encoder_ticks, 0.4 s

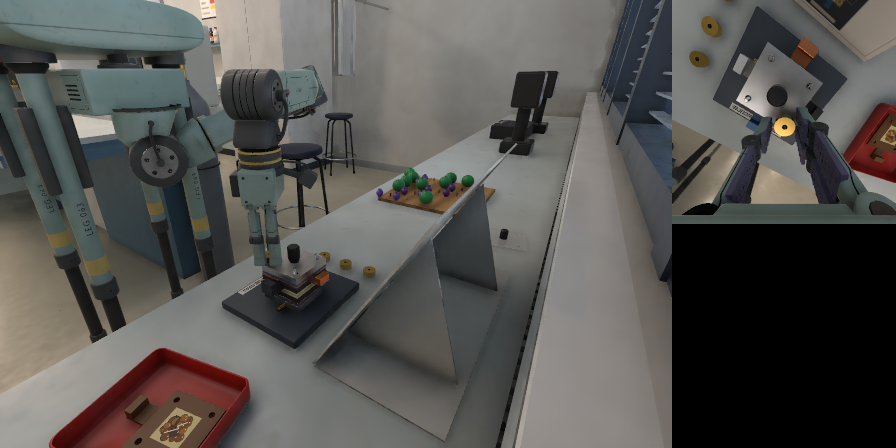R joints -64 109 75 128 66 90 -100, 578 -29 112, 0 0 -100, 55 -84 0, 30. Torso joints 563. Base. Camera 953 -372 386, -52 75 -42, 82 57 -1
1320,3284,2901,3506,2803,3069,913,30,563,0,0,2048

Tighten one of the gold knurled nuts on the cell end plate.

1333,3241,2880,3506,2822,3112,694,21,562,0,0,2048
